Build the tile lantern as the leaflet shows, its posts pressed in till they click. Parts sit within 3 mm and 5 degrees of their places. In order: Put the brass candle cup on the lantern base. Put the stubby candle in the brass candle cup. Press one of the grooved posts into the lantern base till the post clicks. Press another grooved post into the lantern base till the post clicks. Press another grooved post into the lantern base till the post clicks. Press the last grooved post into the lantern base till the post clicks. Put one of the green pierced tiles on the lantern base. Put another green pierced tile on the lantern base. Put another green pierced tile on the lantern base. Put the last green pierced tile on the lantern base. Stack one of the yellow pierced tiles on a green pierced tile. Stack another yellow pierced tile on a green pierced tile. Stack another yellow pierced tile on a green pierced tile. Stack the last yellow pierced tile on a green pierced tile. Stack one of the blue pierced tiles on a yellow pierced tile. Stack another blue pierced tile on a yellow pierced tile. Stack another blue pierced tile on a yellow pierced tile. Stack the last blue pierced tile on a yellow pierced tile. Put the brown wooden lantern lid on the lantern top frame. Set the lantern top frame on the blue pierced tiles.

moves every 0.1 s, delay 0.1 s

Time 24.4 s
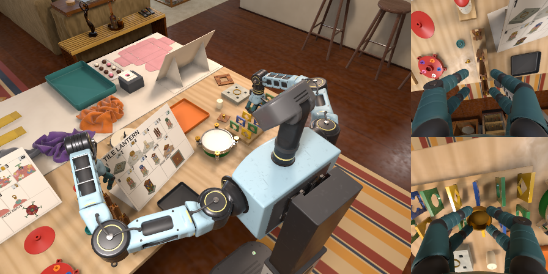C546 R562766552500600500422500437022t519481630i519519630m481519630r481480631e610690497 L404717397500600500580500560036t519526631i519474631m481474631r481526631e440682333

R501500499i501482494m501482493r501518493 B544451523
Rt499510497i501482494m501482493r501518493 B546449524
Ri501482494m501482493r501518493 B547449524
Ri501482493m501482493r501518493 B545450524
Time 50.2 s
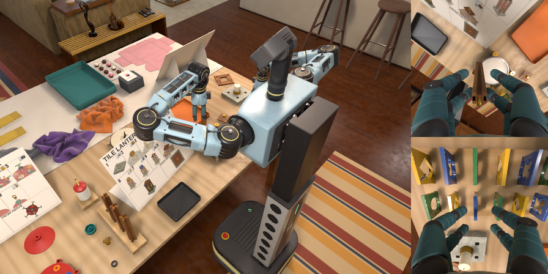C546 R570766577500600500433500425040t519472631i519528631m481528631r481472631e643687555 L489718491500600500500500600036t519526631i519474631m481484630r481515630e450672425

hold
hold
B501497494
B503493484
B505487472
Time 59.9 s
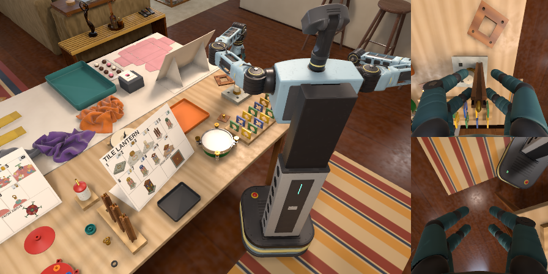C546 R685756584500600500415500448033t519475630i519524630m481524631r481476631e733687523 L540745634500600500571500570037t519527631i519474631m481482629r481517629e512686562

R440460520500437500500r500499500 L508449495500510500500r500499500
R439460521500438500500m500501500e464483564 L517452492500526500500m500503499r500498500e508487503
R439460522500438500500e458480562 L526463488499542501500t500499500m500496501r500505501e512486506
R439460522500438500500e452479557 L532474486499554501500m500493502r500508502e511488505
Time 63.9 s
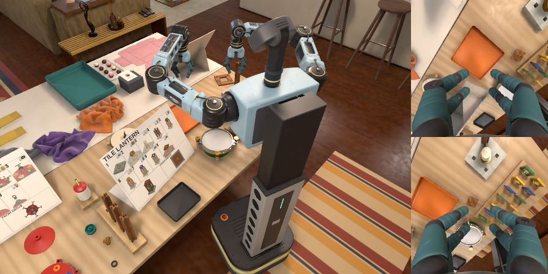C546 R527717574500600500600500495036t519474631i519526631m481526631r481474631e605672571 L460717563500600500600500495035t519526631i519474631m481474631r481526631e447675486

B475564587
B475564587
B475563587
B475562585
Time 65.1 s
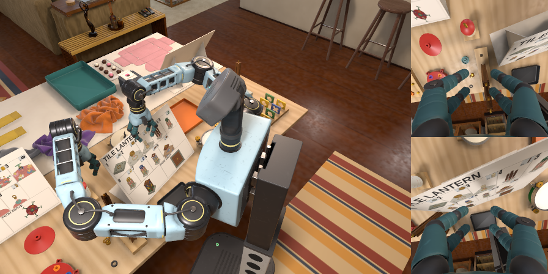C546 R431717456500600500580500560036t519474631i519526631m481526631r481474631e492672503 L386716405500600500580500559035t519526631i519474631m481474631r481526631e424675337

B489529540
B493523531
B495517523
B497511514
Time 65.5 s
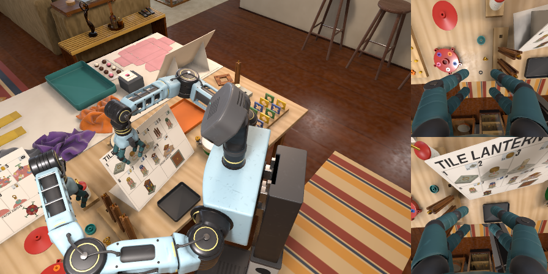C546 R423717429500600501572499569036t519474631i519526631m481526631r481474631e478672482 L385717374500600500573500569035t519526631i519474631m481474631r481526631e431675312

hold
L502500499
hold
hold
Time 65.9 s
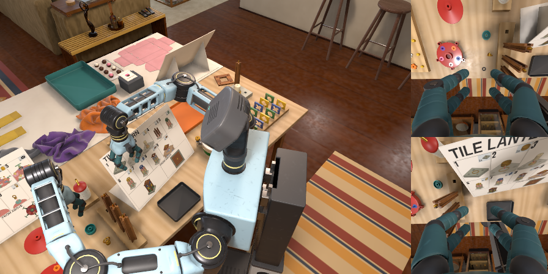C546 R423717425500600500571500571036t519474631i519526631m481526631r481474631e475672478 L386717368500600500571500571035t519526631i519474631m481474631r481526631e433675306

hold
hold
hold
hold
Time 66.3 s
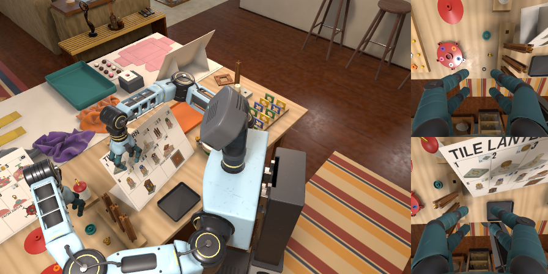C546 R422717425500600500571500571036t519474631i519526631m481526631r481474631e475672478 L385717368500600500571500571035t519526631i519474631m481474631r481526631e433675306

hold
hold
hold
hold
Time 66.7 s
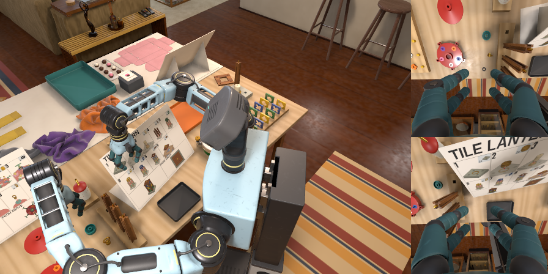C546 R422717425500600500571500571036t519474631i519526631m481526631r481474631e475672478 L385717368500600499571500571035t519526631i519474631m481474631r481526631e433675306

R498503490 L503502488
R492507479 L504504476
R484512462 L506507456
R478516448 L507510439
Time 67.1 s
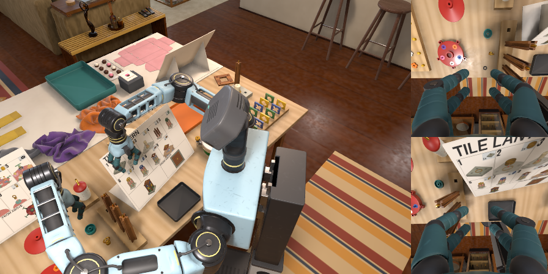C546 R421718421500600500571500571036t519474631i519526631m481526631r481474631e473672476 L386718364500600499571501570035t519526631i519474631m481474631r481526631e433676303

R475519441500499501500 L509512426
R475520440 L510513421
R479518448 L510512423
R483516459 L510511428500500499500
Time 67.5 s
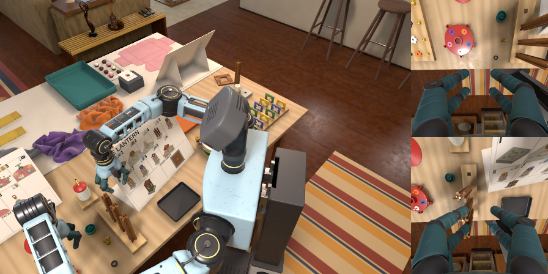C546 R412724402501600501570499571036t519474631i519526631m481526631r481474631e464674459 L389721340499600500571501570035t519526631i519474631m481474631r481526631e441679285

R489514474 L508509439
R495514486 L507508450
R499512494 L505506464
R500510498 L504504476
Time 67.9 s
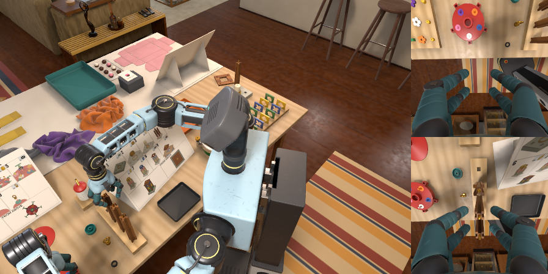C546 R408729393500600500570500571036t519474631i519526631m481526631r481474631e461677448 L392724320500600501571500570035t519526631i519474631m481474631r481526631e452682272

R501507499 L502503487
R501505499
R501503499
R501502499
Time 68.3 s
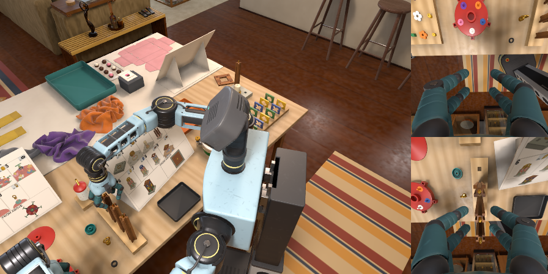C546 R408732393500600500570500571036t519474631i519526631m481526631r481474631e461678448 L392725315500600500571500570035t519526631i519474631m481474631r481526631e455682269

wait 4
L501501498
R501500497 L500502497
R501500496
hold
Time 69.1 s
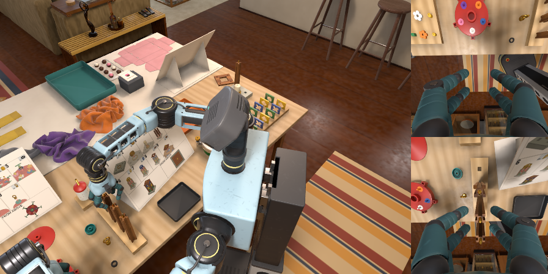C546 R408732393500600500570500571036t519474631i519526631m481526631r481474631e461678448 L392725315500600500571500570035t519526631i519474631m481474631r481526631e455682269

L501501497
hold
R501501499
hold
R501506500
R501513501500501500500
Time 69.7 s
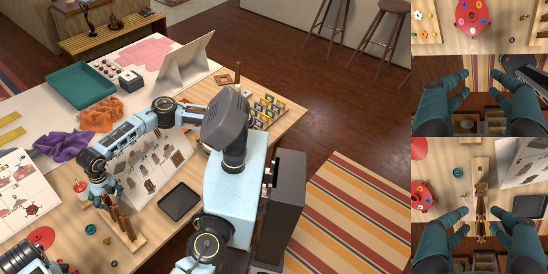C546 R408732392500600500570500571036t519474631i519526631m481526631r481474631e461678447 L392725315500600500571500570035t519526631i519474631m481474631r481526631e455682269

R501522501500502500500 L501501499
R500527501
R501526500
R501522499
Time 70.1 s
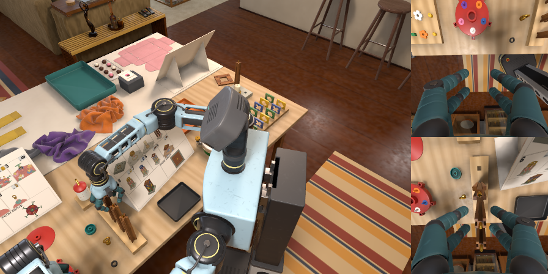C546 R408738393500600500571500570036t519474631i519526631m481526631r481474631e461681448 L392725315500600500571500570035t519526631i519474631m481474631r481526631e455682269

R502514499
R501508499
hold
hold
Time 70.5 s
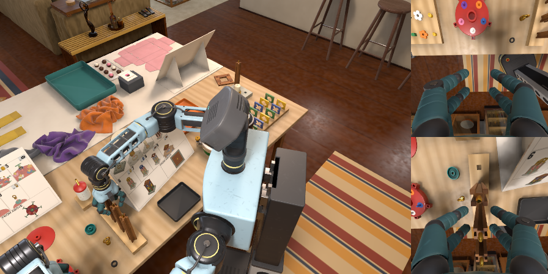C546 R408744393500600500571500570036t519474631i519526631m481526631r481474631e461684448 L392725315500600500571500570035t519526631i519474631m481474631r481526631e455682269

hold
Rm500489500r500511500
Rm500482495r500518495
Rm500482495r500518495
Rm500482493r500518493
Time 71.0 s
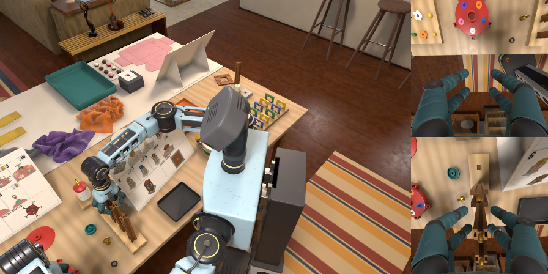C546 R408744393500600500571500570036t519474631i519526631m481519631r481482631e461684448 L392725315500600500571500570035t519526631i519474631m481474631r481526631e455682269

Rm500483493r500517493
Rm500483493
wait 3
R501496499
R501491499
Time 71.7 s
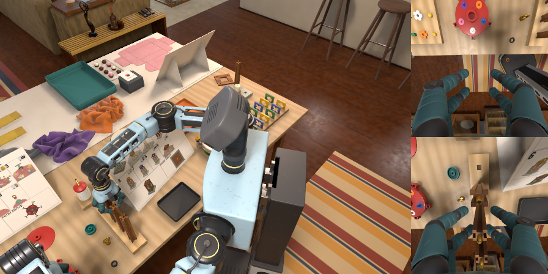C546 R408744393500600500571500570036t519474631i519526631m481516630r481485630e461684448 L392725315500600500571500570035t519526631i519474631m481474631r481526631e455682269

R501485499
R502480498
R501468498
R501454498
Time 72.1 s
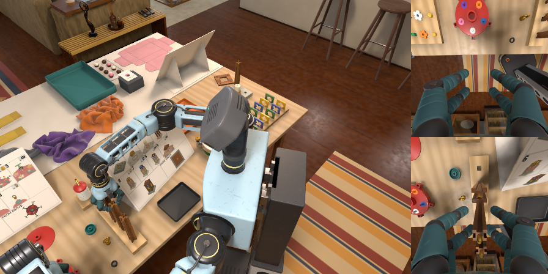C546 R408738393500600500571500570036t519474631i519526631m481516630r481485630e461682448 L392725315500600500571500570035t519526631i519474631m481474631r481526631e455682269

R501440498
R501430499 L502501500
R502425499501500499500 L502501508
R502424499 L503501520
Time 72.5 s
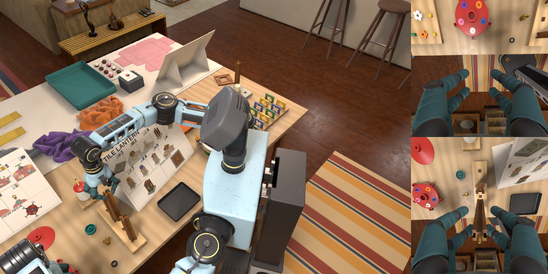C546 R408717393499600500571501570036t519474631i519526631m481516630r481485630e461673447 L392725315500600500571500570035t519526631i519474631m481474631r481526631e455682269

R505425502 L504500539e478494522
R509431508e511465490 L505500555
R521456525e516470524 L506499568
R534486543e521480557 L507499575501499500500
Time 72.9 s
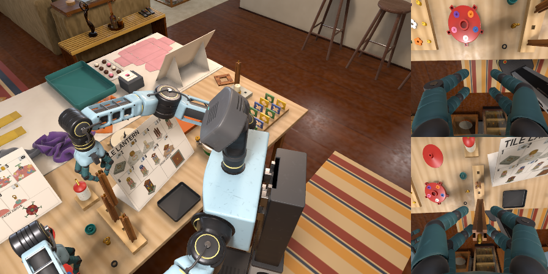C546 R409691395500600500571500570036t519474631i519526631m481516630r481485630e464661442 L393725329500600500571500570035t519526631i519474631m481474631r481526631e450681274

R542514555e525496578 L507499579
R545527558e529508579 L507499580
R545533556 L507499579
R545534554 L508499577
